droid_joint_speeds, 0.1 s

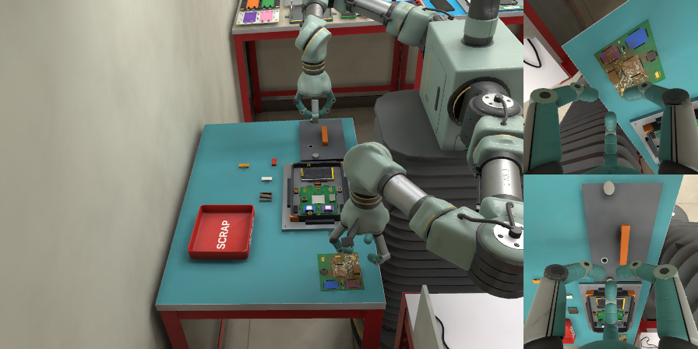R joints 109 34 -102 124 -107 96 88, 389 -121 96, 0 0 -100, -87 49 0, 17, tips 0 -16 133, 14 9 133, -14 9 132. L joints 93 81 -91 140 -123 111 25, 299 351 50, 0 -1 -100, 100 5 -1, 39, tips 0 28 133, 24 -14 132, -24 -14 133. Torso joints 252. Base. Camera 403 1055 825, 10 -78 -62, -99 -6 -9

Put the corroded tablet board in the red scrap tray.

[0.00, 0.00, 0.00, 0.01, 0.00, 0.00, 0.01, 0.88, 0.000, 0.000, 0.000, 0.000, 0.000, 0.000, 0.000, 0.000, 0.000, -0.01, 0.03, 0.01, 0.01, 0.00, 0.00, -0.02, 0.73, 0.000, 0.000, 0.000, 0.000, 0.000, 0.000, 0.000, 0.000, 0.000, 0.000, 0.000, 0.000, 0.00]
